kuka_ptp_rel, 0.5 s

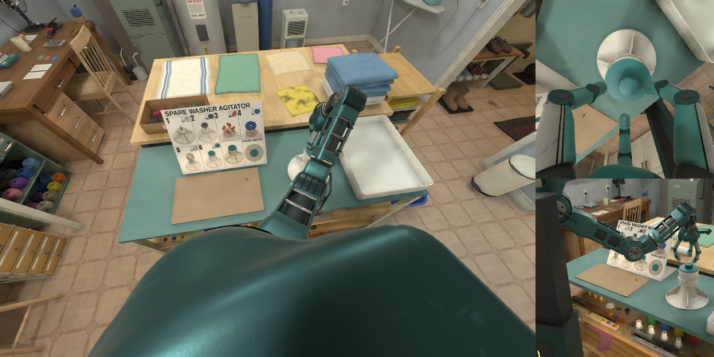R joints 59 48 79 29 -97 142, 409 -452 223, 0 -1 -100, -98 18 -1, 62, tips 0 -39 153, 34 20 152, -34 20 152. Torso joints 748. Camera 88 -35 767, 43 -26 -86, -51 -86 0

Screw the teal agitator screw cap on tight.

PTP_REL {A1 -3.90, A2 -2.96, A3 15.89, A4 0.81, A5 -10.77, A6 7.66}
GRIP(62.3)
